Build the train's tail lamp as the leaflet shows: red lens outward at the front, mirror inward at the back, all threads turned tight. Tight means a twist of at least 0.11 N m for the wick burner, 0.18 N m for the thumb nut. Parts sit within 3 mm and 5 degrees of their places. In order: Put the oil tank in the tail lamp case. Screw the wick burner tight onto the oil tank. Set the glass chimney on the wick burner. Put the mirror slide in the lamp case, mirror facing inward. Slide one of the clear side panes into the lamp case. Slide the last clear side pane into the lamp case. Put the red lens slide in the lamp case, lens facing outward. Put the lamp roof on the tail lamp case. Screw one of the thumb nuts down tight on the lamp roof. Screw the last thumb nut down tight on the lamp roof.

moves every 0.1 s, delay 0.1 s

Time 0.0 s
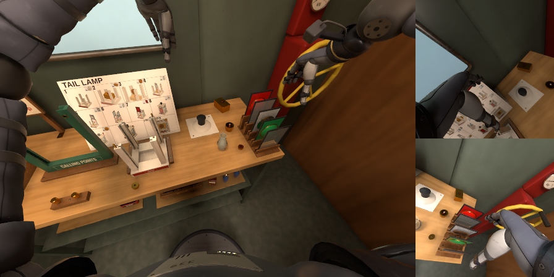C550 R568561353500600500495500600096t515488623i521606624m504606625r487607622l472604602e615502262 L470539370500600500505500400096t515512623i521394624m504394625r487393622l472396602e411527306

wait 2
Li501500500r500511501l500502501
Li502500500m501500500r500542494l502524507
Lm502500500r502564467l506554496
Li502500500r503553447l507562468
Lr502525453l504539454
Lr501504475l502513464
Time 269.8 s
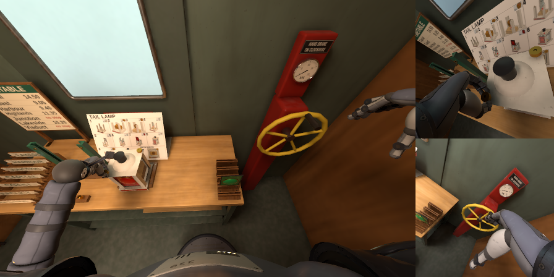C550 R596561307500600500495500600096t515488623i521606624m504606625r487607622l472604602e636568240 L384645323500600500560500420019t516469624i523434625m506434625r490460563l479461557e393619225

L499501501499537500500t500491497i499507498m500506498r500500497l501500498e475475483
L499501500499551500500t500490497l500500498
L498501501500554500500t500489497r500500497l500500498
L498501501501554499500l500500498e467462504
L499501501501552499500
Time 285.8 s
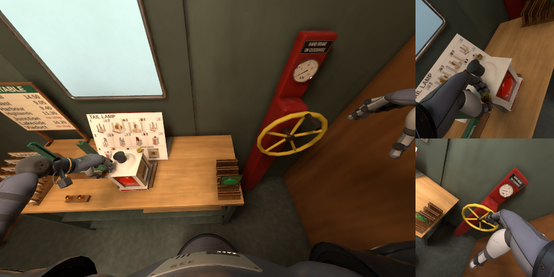C550 R596561307500600500495500600096t515488623i521606624m504606625r487607622l472604602e636568240 L383645323499600500439499421019t517471624i523437625m506437625r490460561l479461555e373598226

L500501501500557499500t500498500i500501500m500501500r500500501l500500501
L500500501500544499500t500501500i500498500m500498500
L500500501500502499500t500501500i500498500m500498500
L500501500500464500500i500498500m500498500
L500500497500447500500e499501453
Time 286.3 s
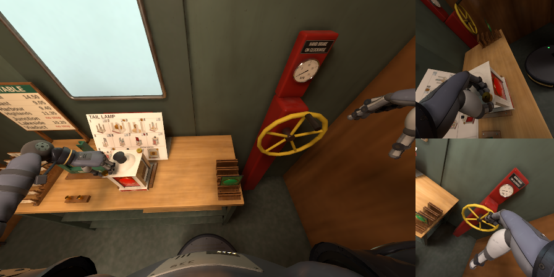C550 R596561307500600500495500600096t515488623i521606624m504606625r487607622l472604602e636568239 L383645323500600500408500460023t518474624i523436624m507435625r490460562l479460556e372596241

L500500497500444500500m500499500
L500500500501446500500e516519464
L500501502501448500500e524529474
L500501502500447500500e528533484
L500500500500447500500t498501500i500501501m500502501r500500504l500500504
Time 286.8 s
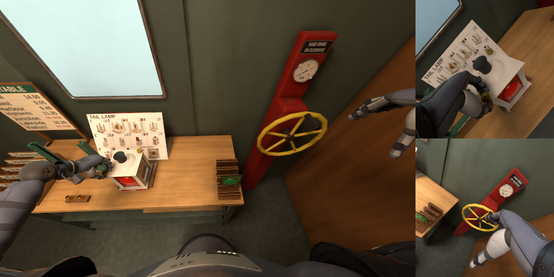C550 R596561307500600500495500600096t515488623i521606624m504606625r487607622l472604602e636568240 L383645323500600500483500401023t517473624i523435625m507434625r490460562l479460556e377602222

L500500500500446500500i500502501m500504501
L501500501500447500500i500503500
L501500501500464500500t499496499i500501499m500501499
L501500501500485500500t500490498i500502499m500502498r500499498l500500498
Lt501485496i499504498m499505497r500500497
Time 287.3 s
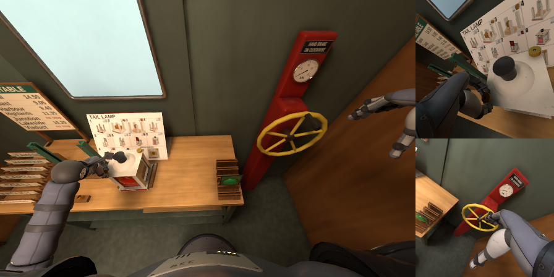C550 R596561307500600500495500600096t515488623i521606624m504606625r487607622l472604602e636568240 L383645323500600501560501420022t515473624i523436625m507436625r490460566l479461560e393619225

Lt502488497i499503499m499504498l501500497
L499500500499503501500t502488497i499504499m499505498r500500497l501499497
L499501501499521501500m500505498r500500497
L500501500499543500500t501488497i500506499l500500498
L499501500500553499500t500487497r500500497l500500498e462460484
